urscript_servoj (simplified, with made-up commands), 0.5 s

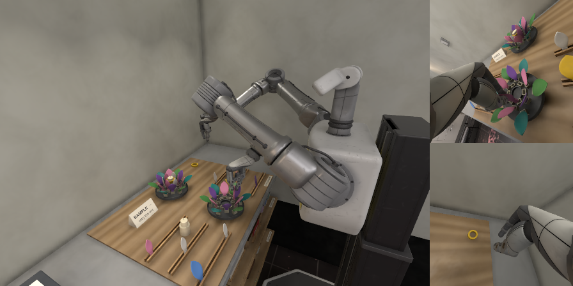R joints 112 64 -113 113 69 -69 106, 695 -261 202, 0 -1 -100, 86 -50 0, 7, tips 16 34 135, 16 67 136, 7 48 80, -11 44 71. L joints 121 17 -103 115 -86 94 -36, 398 17 117, -4 28 -96, -83 -54 -12, 0, tips 17 -42 134, 18 -58 136, 7 -48 69, -11 -45 61. Torso joints 629. Base. Camera 101 726 641, 44 -81 -38, -88 -47 -3
right: servoj([1.9496, 1.1160, -1.9730, 1.9733, 1.2119, -1.1997, 1.8566])
right: rq_move(237)
right: set_thumb([0.016, 0.034, 0.135])
right: set_index([0.016, 0.067, 0.136])
right: set_middle([0.007, 0.048, 0.080])
right: set_ring([-0.011, 0.044, 0.071])
left: servoj([2.1188, 0.2885, -1.8012, 2.0071, -1.5023, 1.6387, -0.6284])
left: rq_move(255)
left: set_thumb([0.017, -0.042, 0.134])
left: set_index([0.018, -0.058, 0.136])
left: set_middle([0.007, -0.048, 0.069])
left: set_ring([-0.011, -0.045, 0.061])
set_torso([0.629])
set_base([0.000, 0.000, 0.0000])

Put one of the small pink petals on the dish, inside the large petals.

right: set_index([0.016, 0.068, 0.136])
right: set_middle([0.007, 0.048, 0.079])
left: servoj([2.1136, 0.2485, -1.8221, 2.0315, -1.5533, 1.6338, -0.5591])
left: set_thumb([0.018, -0.049, 0.132])
left: set_index([0.019, -0.050, 0.134])
set_base([0.000, 0.000, -0.0001])
